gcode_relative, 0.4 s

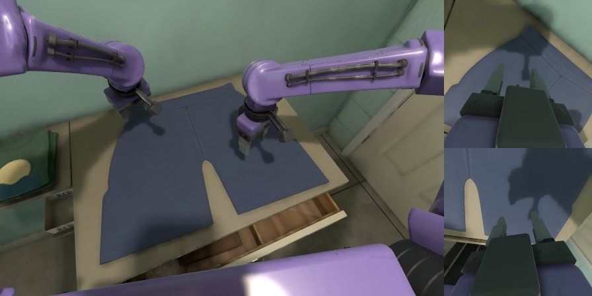R 430 -136 911, -1 0 -100, 60 -80 0, 55. L 572 185 931, 27 20 -94, 60 -80 0, 56. Base. Head -8 58. Camera 119 -10 1401, 53 -7 -85, -14 -99 0

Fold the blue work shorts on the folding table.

M100 (base) 3.2 0.0 -2.0
